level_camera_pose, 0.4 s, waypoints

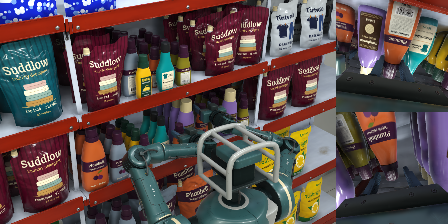R 158 928 1800, -40 5 91, -92 0 -40, 62. L 50 956 1619, -51 14 85, -86 0 -51, 40. Base. Camera 2121, 0 47 88, 100 0 0
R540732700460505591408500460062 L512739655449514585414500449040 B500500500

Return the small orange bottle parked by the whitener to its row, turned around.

R542727677424505565435500424068 L515729646489514598401501489030
